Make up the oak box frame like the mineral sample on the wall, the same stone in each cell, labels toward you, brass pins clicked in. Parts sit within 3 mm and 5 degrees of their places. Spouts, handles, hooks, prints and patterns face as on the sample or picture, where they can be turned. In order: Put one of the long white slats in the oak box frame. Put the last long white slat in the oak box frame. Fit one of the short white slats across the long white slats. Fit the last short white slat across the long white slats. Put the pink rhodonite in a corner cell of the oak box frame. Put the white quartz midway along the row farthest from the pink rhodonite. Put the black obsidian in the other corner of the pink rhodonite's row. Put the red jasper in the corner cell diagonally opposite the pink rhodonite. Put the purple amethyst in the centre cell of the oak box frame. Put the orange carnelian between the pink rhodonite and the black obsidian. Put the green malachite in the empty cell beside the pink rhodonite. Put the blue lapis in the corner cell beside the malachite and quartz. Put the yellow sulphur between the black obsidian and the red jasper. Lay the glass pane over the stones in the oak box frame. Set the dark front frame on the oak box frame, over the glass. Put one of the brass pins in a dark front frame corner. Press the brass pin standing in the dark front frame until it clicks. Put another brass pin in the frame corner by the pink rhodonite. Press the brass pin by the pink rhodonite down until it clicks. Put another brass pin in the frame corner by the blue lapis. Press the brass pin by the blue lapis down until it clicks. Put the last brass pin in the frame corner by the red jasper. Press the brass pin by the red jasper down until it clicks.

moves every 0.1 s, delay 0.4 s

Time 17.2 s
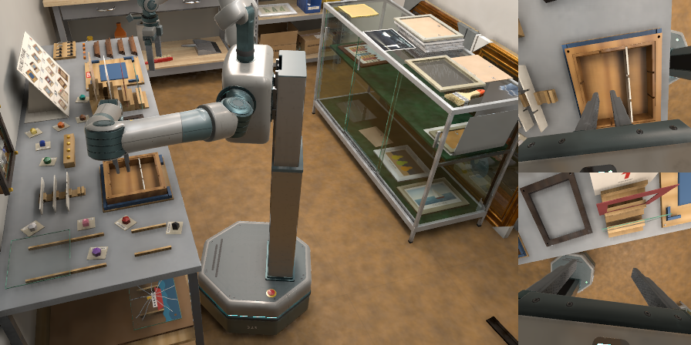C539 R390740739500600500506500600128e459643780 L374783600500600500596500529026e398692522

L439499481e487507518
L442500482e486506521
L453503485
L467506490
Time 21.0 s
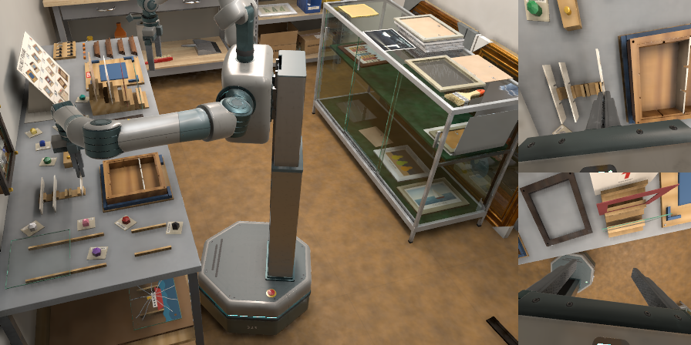C539 R390739739501600500506500600128e460643780 L344780591499600500596501529003e395693526

L549507514
L532512509e496504505
L516511504
L506506502
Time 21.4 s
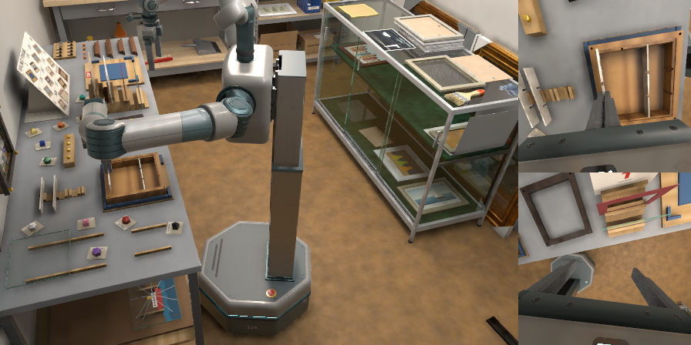C539 R390740739501600500506500600128e459643780 L367780598499600500596501529003e398691522

hold
hold
hold
hold
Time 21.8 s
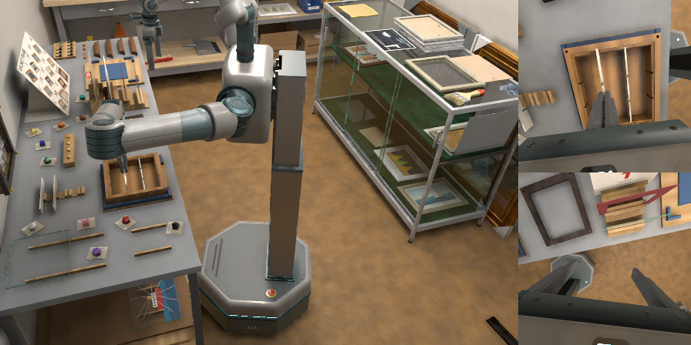C539 R390740739500600500506500600128e459643780 L378784601500600500596500529003e398691522

L501502499
L501504499
L501506499
L501506499
L501506500
L501506500
